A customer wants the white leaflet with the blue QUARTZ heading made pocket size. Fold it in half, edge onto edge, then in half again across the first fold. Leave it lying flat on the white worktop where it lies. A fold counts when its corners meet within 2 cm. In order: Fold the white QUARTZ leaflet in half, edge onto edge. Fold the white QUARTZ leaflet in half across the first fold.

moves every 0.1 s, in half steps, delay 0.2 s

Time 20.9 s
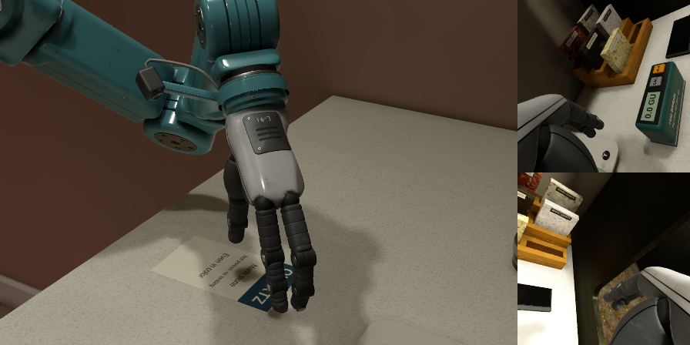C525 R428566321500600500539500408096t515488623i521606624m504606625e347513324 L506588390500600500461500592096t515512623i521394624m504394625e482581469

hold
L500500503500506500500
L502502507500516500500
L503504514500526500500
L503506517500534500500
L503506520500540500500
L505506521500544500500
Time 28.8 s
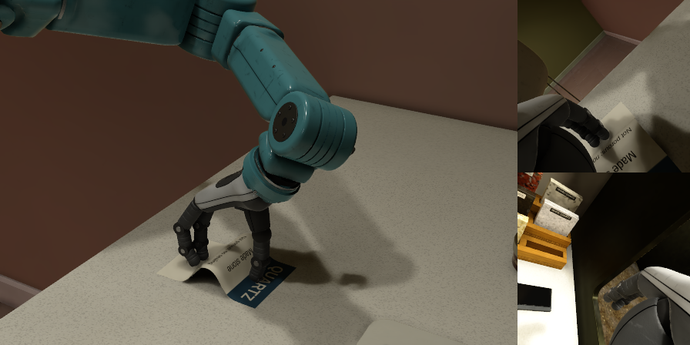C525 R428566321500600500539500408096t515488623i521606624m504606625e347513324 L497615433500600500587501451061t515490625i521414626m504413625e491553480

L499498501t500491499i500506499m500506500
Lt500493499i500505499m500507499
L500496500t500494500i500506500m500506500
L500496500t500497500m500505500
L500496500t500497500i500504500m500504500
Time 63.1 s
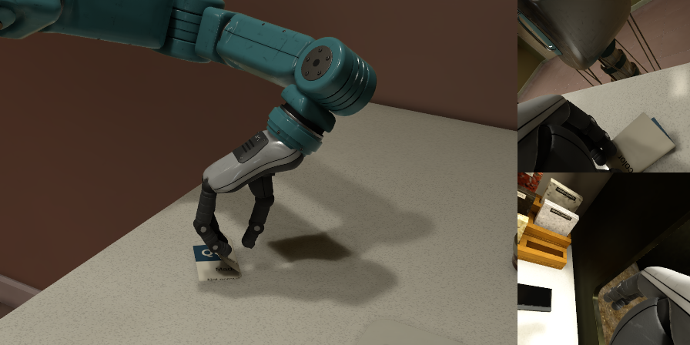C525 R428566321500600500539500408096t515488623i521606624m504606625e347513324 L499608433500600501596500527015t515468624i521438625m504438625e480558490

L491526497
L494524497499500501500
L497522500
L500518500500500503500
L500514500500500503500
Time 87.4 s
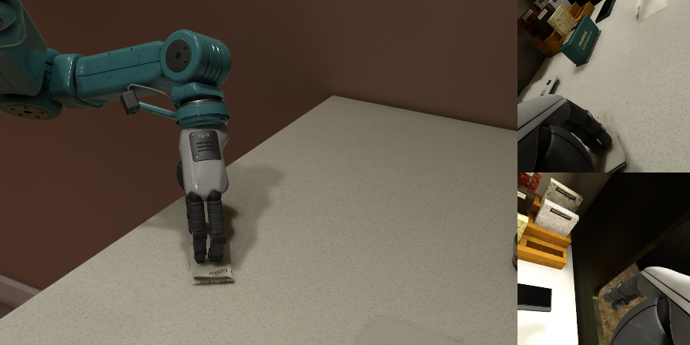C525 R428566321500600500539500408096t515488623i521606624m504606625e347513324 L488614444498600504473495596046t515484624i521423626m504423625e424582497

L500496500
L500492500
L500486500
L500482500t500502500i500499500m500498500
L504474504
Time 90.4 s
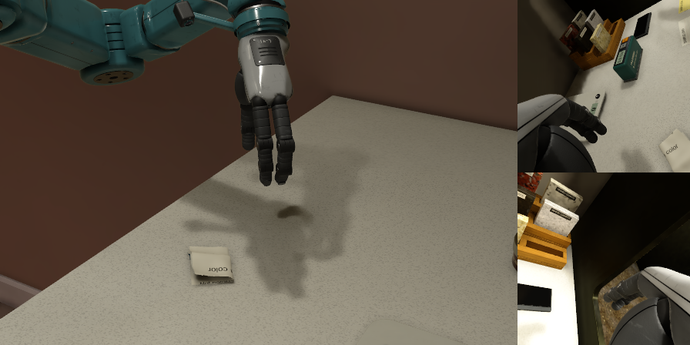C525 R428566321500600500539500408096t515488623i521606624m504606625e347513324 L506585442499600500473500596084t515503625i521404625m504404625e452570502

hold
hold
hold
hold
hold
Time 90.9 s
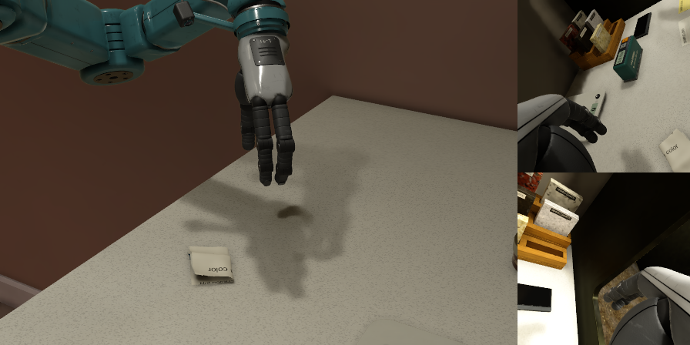C525 R428566321500600500539500408096t515488623i521606624m504606625e347513324 L506585442499600500473500596084t515503625i521404625m504404625e451570502

done
